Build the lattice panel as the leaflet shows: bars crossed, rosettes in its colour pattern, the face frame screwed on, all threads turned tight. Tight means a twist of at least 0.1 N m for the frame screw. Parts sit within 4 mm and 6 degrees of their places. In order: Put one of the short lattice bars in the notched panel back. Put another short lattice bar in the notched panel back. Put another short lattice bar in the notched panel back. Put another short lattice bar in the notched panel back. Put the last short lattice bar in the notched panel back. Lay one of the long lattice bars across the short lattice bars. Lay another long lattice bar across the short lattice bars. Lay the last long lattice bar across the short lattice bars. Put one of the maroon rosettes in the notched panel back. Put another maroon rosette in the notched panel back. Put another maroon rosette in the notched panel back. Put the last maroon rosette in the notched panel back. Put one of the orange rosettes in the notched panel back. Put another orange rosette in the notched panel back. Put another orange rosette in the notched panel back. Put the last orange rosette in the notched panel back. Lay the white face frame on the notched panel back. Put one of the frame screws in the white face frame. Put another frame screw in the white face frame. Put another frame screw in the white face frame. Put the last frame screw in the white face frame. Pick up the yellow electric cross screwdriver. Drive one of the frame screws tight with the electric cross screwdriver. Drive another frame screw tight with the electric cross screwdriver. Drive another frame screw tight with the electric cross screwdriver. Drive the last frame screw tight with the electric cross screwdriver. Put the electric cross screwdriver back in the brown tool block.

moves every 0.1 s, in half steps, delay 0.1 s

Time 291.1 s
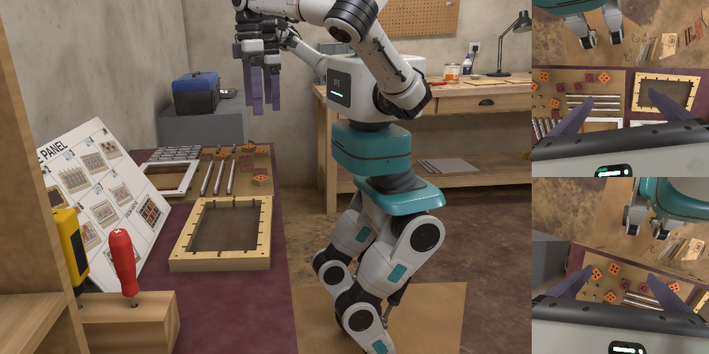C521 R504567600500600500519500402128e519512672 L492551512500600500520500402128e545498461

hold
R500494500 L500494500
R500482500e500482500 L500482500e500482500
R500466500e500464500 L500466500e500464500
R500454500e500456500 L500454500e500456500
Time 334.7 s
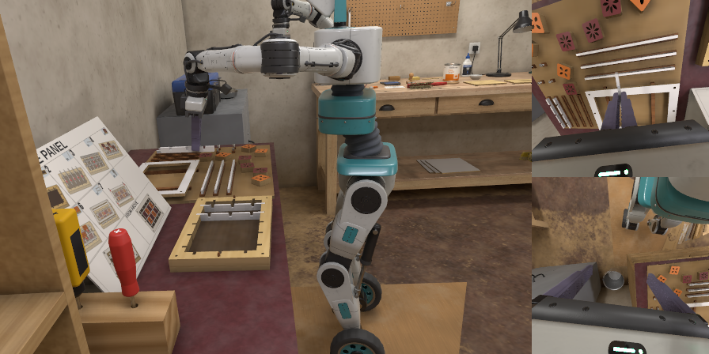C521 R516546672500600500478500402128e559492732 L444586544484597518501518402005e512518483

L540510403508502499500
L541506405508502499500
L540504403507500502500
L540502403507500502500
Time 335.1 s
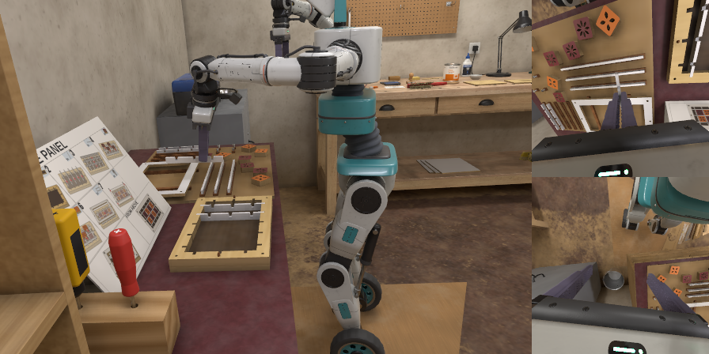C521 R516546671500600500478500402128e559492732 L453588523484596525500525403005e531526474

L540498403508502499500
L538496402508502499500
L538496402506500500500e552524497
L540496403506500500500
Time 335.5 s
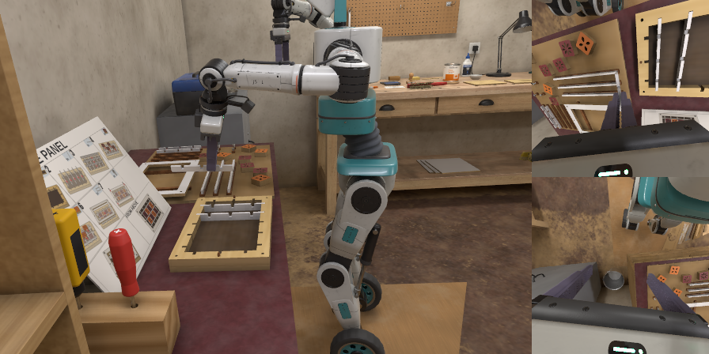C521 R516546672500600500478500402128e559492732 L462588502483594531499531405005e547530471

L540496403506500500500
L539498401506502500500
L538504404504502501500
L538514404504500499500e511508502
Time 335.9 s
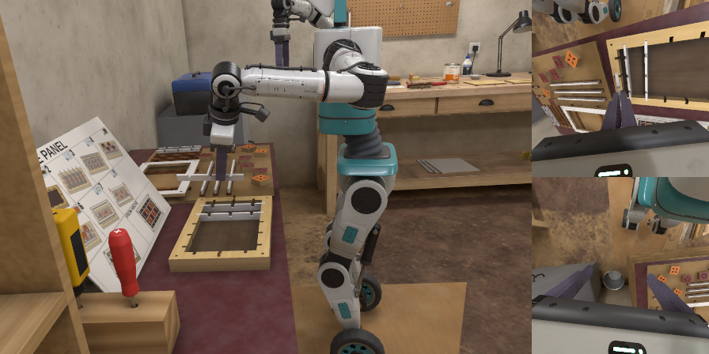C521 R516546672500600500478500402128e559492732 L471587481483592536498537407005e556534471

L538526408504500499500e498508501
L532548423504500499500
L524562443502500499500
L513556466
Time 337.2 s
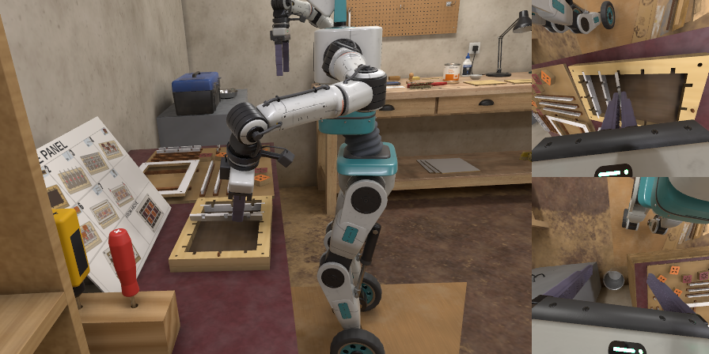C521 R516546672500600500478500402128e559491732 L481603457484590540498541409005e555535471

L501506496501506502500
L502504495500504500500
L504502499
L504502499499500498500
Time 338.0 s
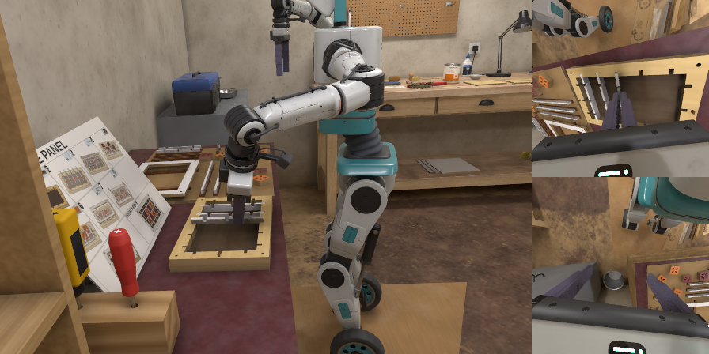C521 R516546672500600500478500402128e559491732 L482604457486592536498536407005e555535471

L500504500472498499500
L500504500470500500500
L500506500473500501500
L501506502475500500500
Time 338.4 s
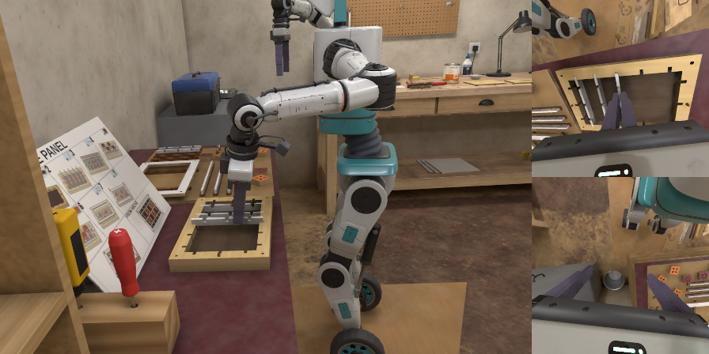C521 R516546672500600500478500402128e559491732 L482605457486598518499518402005e561535471

L501508502481502500500e513504502
L498510501487502500500
L498512501492500501500
L500512500492500501500
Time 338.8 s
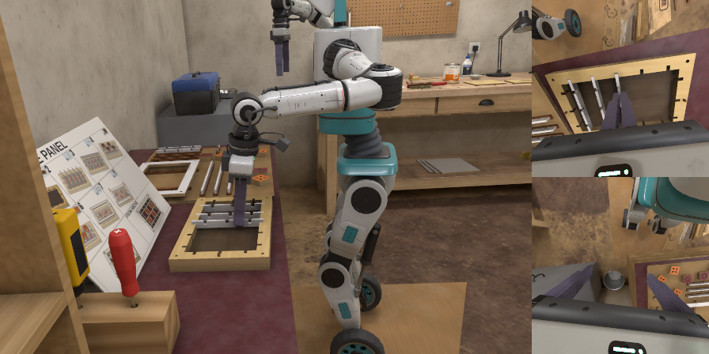C521 R516546672500600500478500402128e559491732 L482606457486599504498504400005e564535471

L501510502494500500500
L499506503
L500502500498500501500
hold
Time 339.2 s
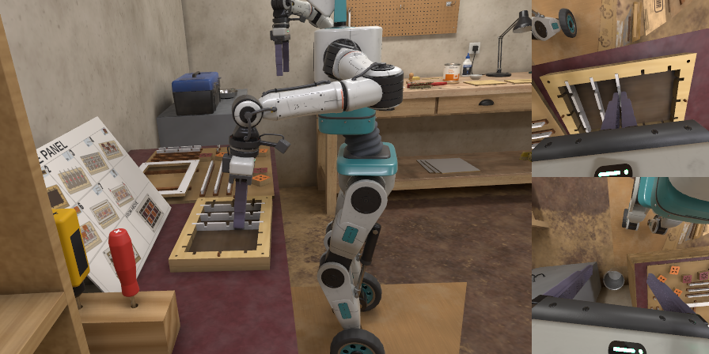C521 R516546672500600500478500402128e559491732 L482608457486599500498500400005e565534471

hold
L500502500500500500515
hold
hold
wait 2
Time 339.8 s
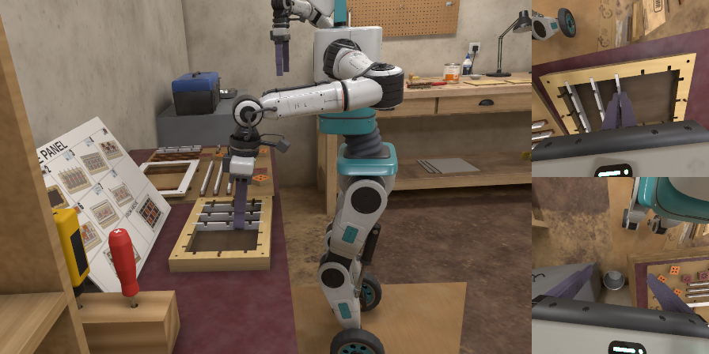C521 R516546672500600500478500402128e559491732 L482608457486599500498500400017e565534471

hold
L498498501
L498486501
L499472503
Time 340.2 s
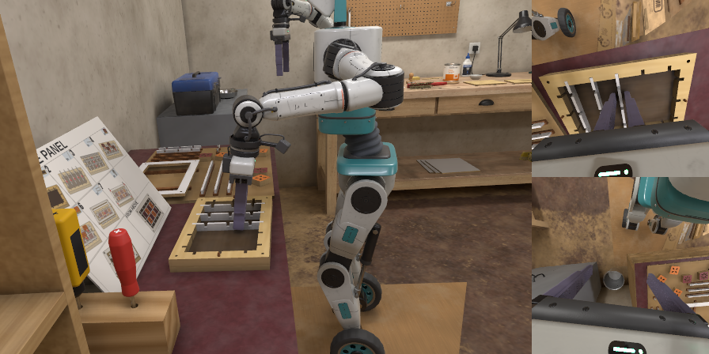C521 R516546672500600500478500402128e559491732 L482608457486599500498500400020e565534471

L495468517
L489468534
L478466559
L469464581e471498497
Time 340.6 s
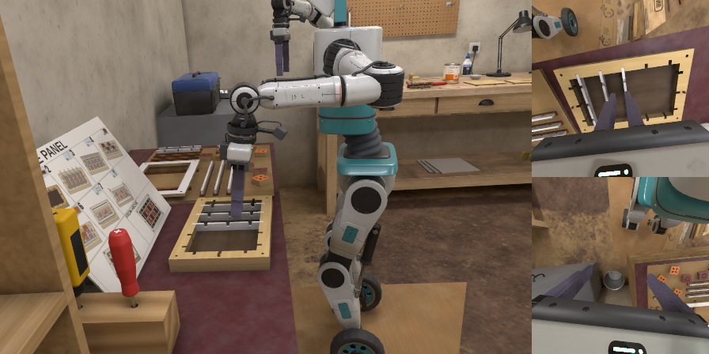C521 R516546671500600500478500402128e559491732 L480601463486599500498499400020e564534471

L465464593e467500497
L464466596
L464470597503500501500
L463476600
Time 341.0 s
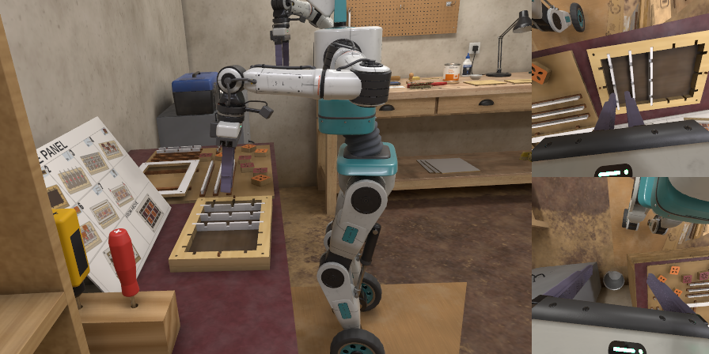C521 R516546672500600500478500402128e559492732 L472593483486599499498499400020e557533470

L463482600502498499500
L461486601
L461492599
L461496599
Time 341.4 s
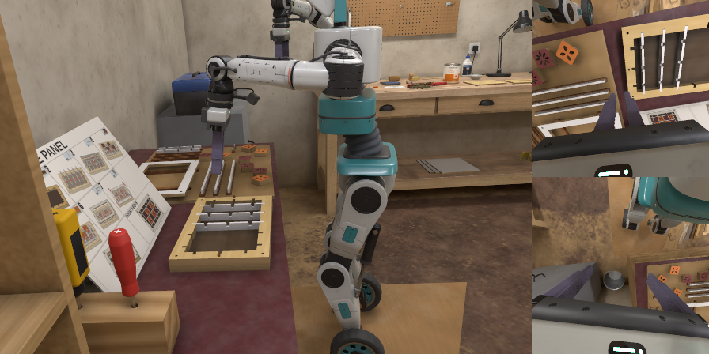C521 R516546672500600500478500402128e559491731 L464589504486599500499500400020e543528471

L461500601
L459502601
L459504599503498501500e415478541
L459506599e417474546
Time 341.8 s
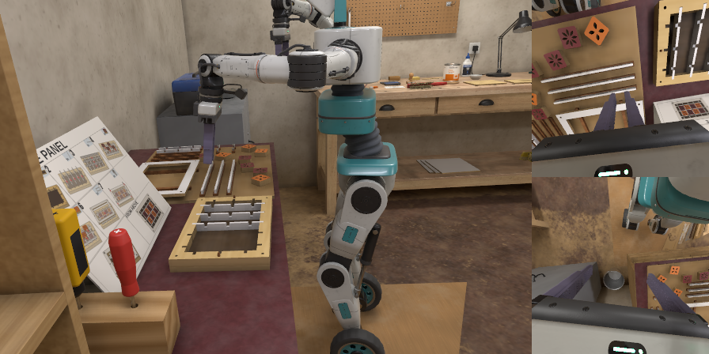C521 R516546672500600500478500402128e559491731 L455590526486599500500500400020e524524476

L459504599500498500500
L459504599
L461500599
L461496599
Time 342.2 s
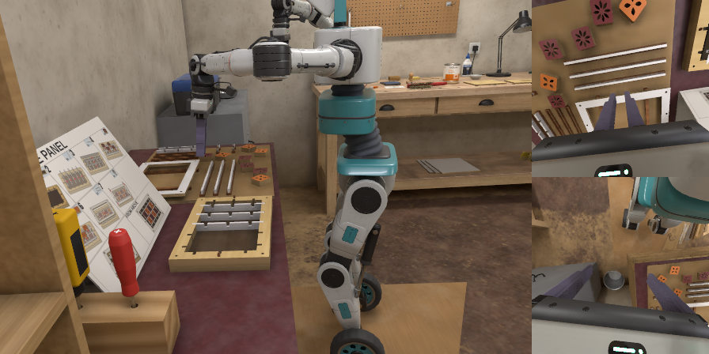C521 R516546672500600500478500402128e559491731 L444591550486599499501500400020e501519492

L459492599
L459492601
L461492599501498502500e448486586
L461490599
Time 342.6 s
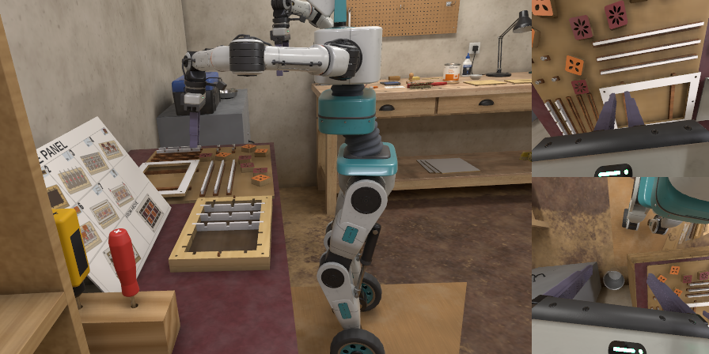C521 R516546672500600500478500402128e559491731 L436589572486599499502500400020e487516511

L461488599
L461490601
L461494601500498500500
L461500601
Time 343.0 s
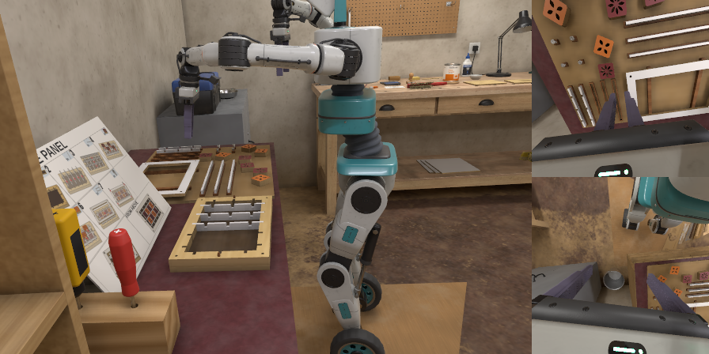C521 R516546671500600500478500402128e559491731 L428587591486599499502500400020e480516527

L461508599e489510614
L461522594e500516614
L468544583
L475560568
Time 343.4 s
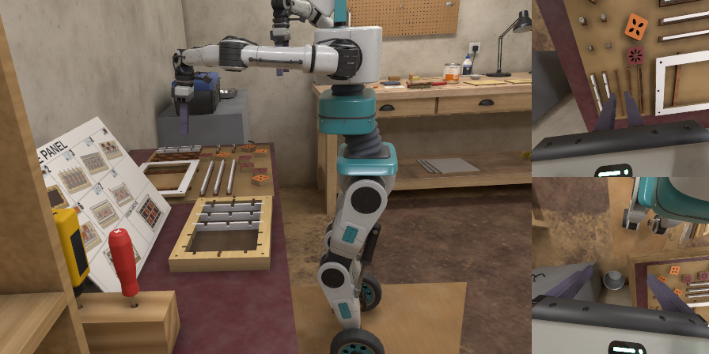C521 R516546672500600500478500402128e559491731 L420590612487599499503499400020e477519553

L482558540
L489542517501500504500
L495522504
hold
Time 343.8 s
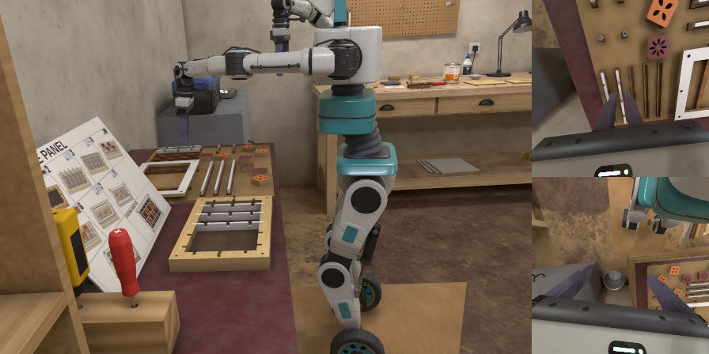C521 R516546671500600500478500402128e559491732 L417601620486599499503500400020e480527568

hold
hold
hold
L497516499
L498532501
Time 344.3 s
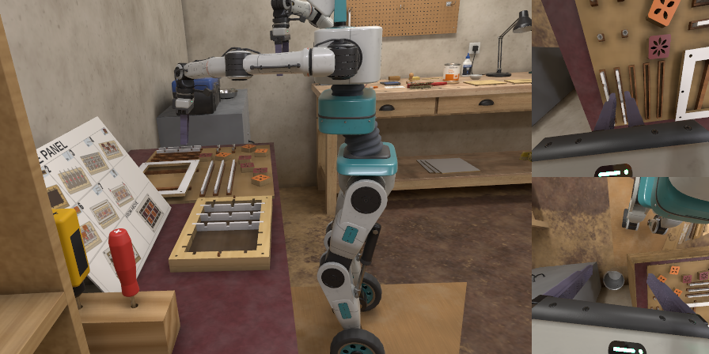C521 R516546672500600500478500402128e559491732 L417601620486599499503500400020e480527568

L500538500
L500532500
L500518500
hold
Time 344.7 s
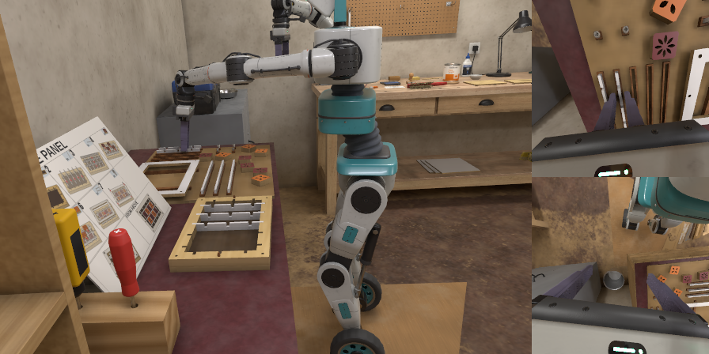C521 R516546672500600500478500402128e559491732 L417608620486599499503500400020e480531569

hold
L500500500500500500480
hold
hold
hold
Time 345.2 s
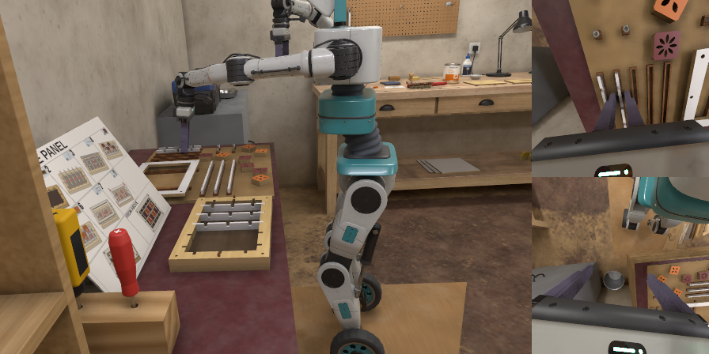C521 R516546672500600500478500402128e559491732 L417609620486599499503500400016e480531569

hold
hold
L500498500
L500488500
L501476497
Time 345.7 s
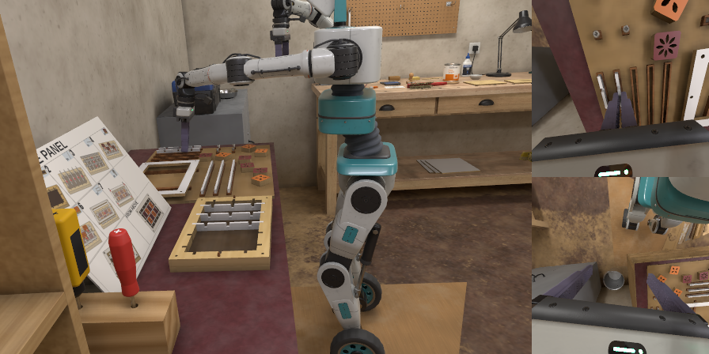C521 R516546672500600500478500402128e559491732 L417608620486599499503500400005e480531569

L505468490
L507462476e487468458
L517452452502500499500
L527448427504500499500
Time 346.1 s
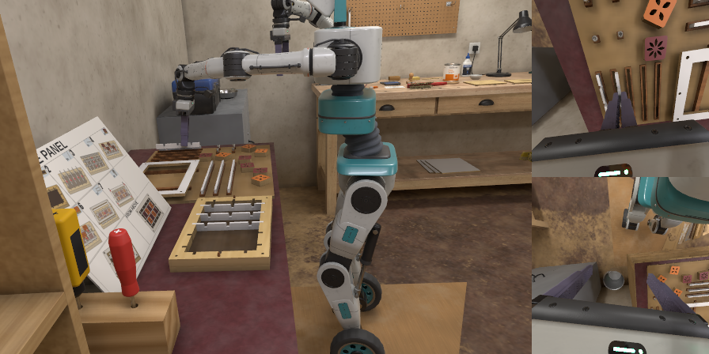C521 R516546672500600500478500402128e559492732 L419600615485599500503500400005e478524558

L534448410
L536454404504500499500
L538460402506500498500e519474379
L539468399506500498500e530478381
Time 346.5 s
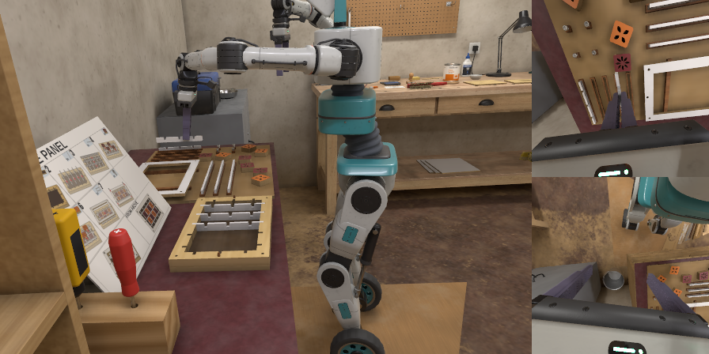C521 R516546672500600500478500402128e559492732 L425590597484599503503503400005e478519537

L538476398506502498500e540488384
L538484398508502497500e547500388
L537492396508502497500e556506393
L537498396506500500500
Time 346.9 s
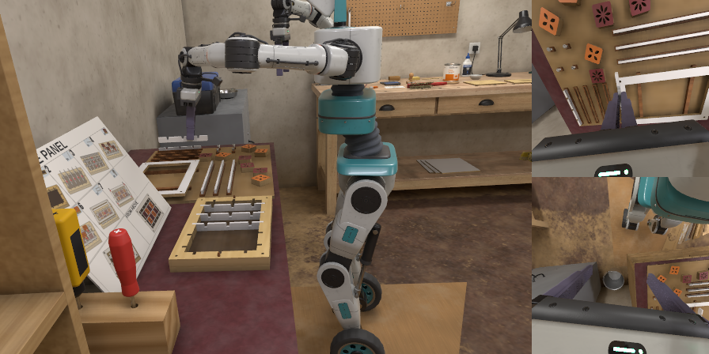C521 R516546672500600500478500402128e559491732 L434585575485598509502509400005e486516512

L537504396506500500500
L537506396508502499500
L537508396508502499500
L537510396508500499500
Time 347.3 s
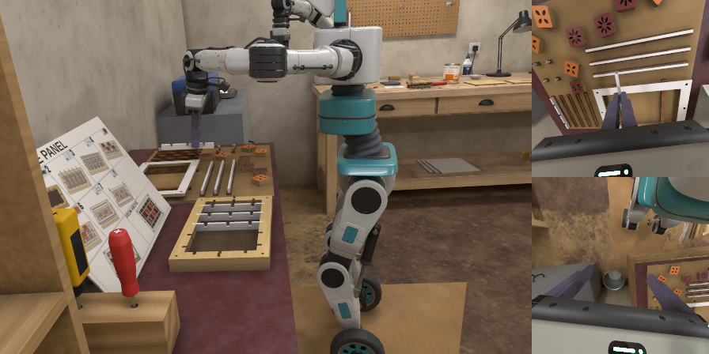C521 R516546672500600500478500402128e559492732 L442586553484598515501515401005e502520491

L538510398506500500500
L536510398506500500500
L536508398508502499500
L536506396509502501500
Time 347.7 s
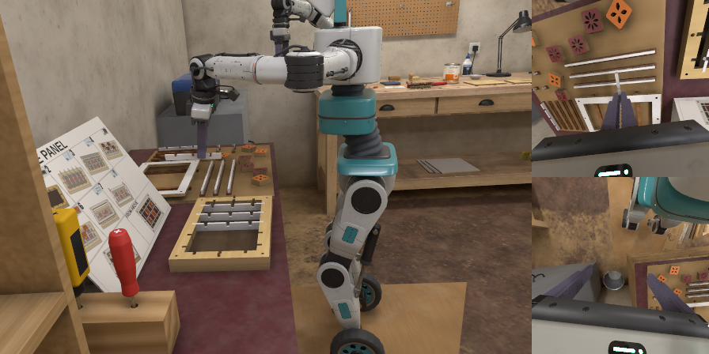C521 R516546672500600500478500402128e559492732 L451588530484596521501521402005e522524477

L535502394507500502500
L536500396506500500500
L536498396508502499500
Re501500502 L536496396508502499500e557516493
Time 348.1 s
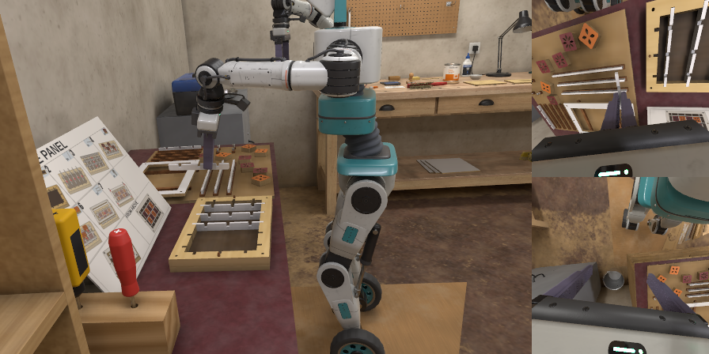C521 R516546672500600500478500402128e559492732 L459589508483595527500528404005e541527471

L536494396506500500500
L536492396506500500500
L535492394506502500500
L533494395504502501500
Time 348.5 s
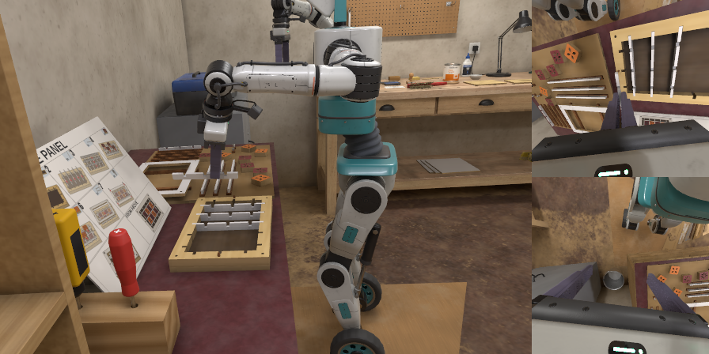C521 R516546672500600500478500402128e559492732 L467587485483593534499534406005e552530470

L536498396504500501500
L536500396504500501500e496502499
L534510397504502499500e479502501
L531522400504502499500
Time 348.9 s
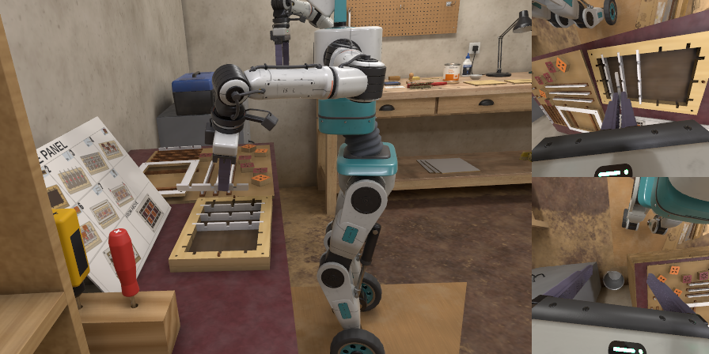C521 R516546672500600500478500402128e559492732 L475587462483591538498539408005e554530470

L527548414502500499500
L523568433502500499500
L514562457
L505544479
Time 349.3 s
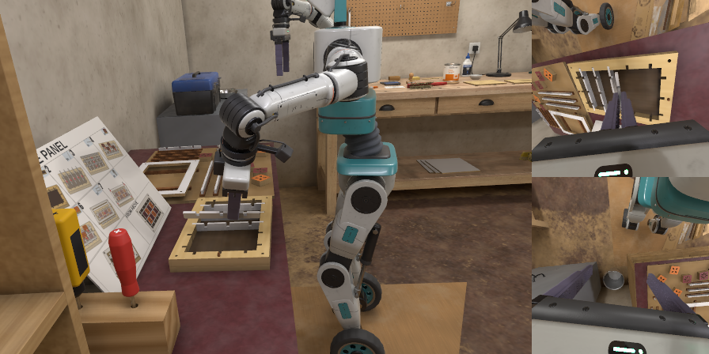C521 R516546671500600500478500402128e559492732 L481599445483589542497542409005e543529471

L500524494
L499508498
hold
hold
hold
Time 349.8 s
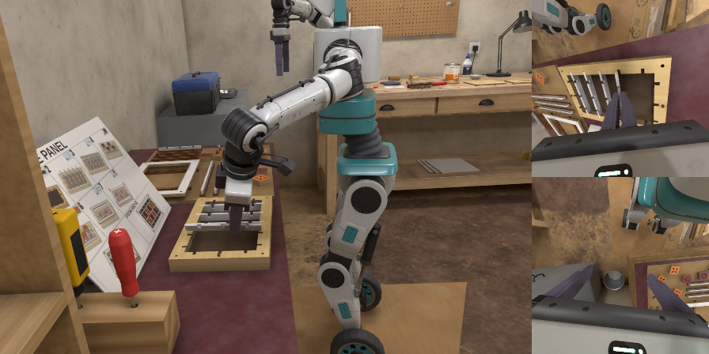C521 R516546672500600500478500402128e559492732 L481602444484590541497541409005e542529471

L498504501
L498510501498500501500
L499510498498502501500
L501506496500504500500
L501502496
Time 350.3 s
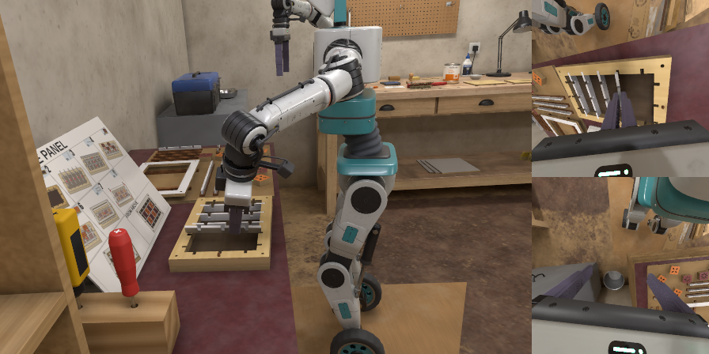C521 R516546672500600500478500402128e559492732 L481603444483590540497540409005e542529471

L504502499499502498500
hold
L502504499499500496500
L502504499494498496500
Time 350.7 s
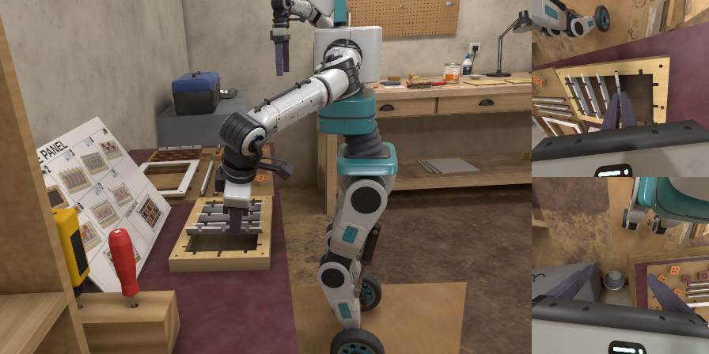C521 R516546672500600500478500402128e559491732 L481604444485590541496541409005e540529472

L499504498486496496500
L499504498478496499500
L500504500472498499500
L500504500470500500500
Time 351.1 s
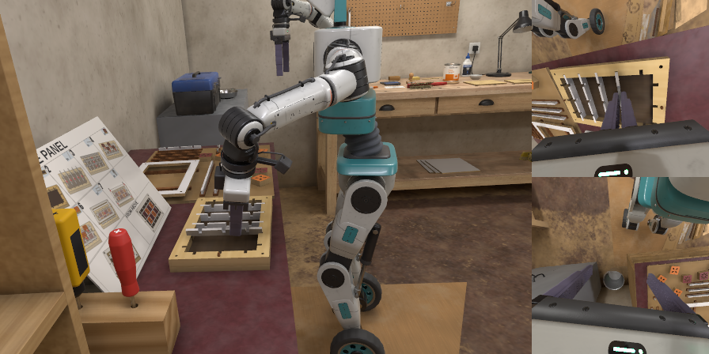C521 R516546672500600500478500402128e559491732 L481604444486594531499532405005e547529471

L498506501475500500500e542508500
L498508501477500500500
L498510501479500501500
L498512501485500501500
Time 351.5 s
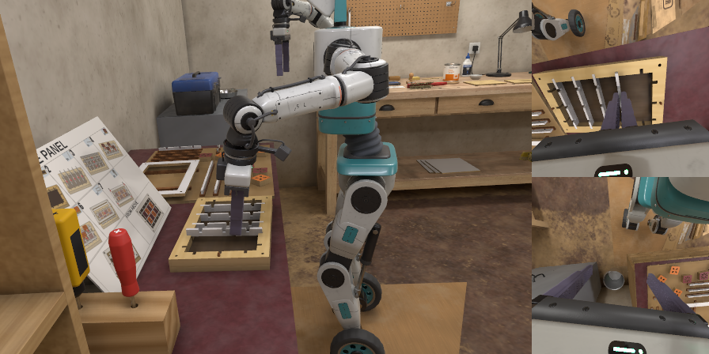C521 R516546672500600500478500402128e559491732 L481605444486598511499511401006e557530470

L498514501491500499500
L498514501493500498500
L498514501494500500500
L498510501496500499500
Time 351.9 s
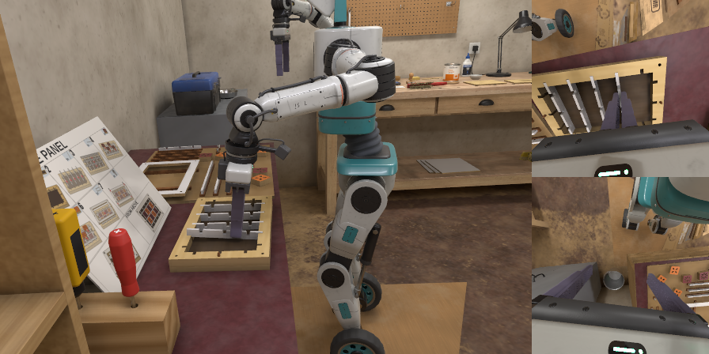C521 R516546672500600500478500402128e559491732 L481607444486599502499502400006e560530470

hold
hold
L499502498500500500500
hold
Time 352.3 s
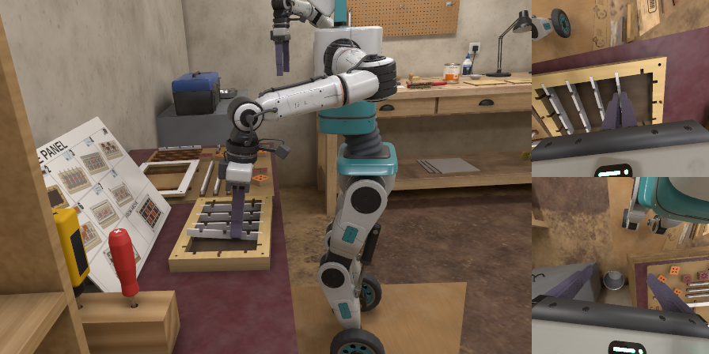C521 R516546672500600500478500402128e559491732 L481607444486599500499499400006e560530470

hold
hold
L500500500
hold
hold
hold
L500500500500500500513
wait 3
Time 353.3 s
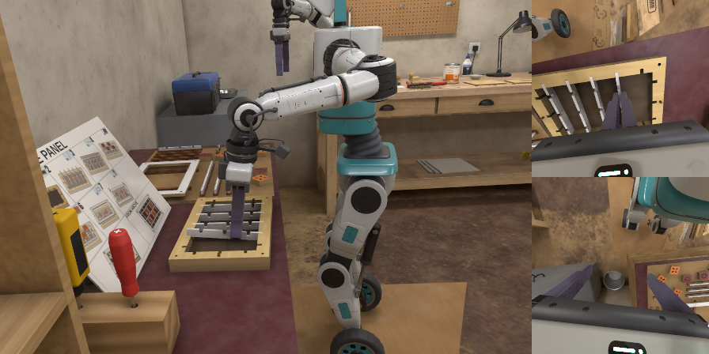C521 R516546672500600500478500402128e559491732 L481607444486599500498499400006e560530470

L500498500
L498488501
L499478498502500499500
L500474477
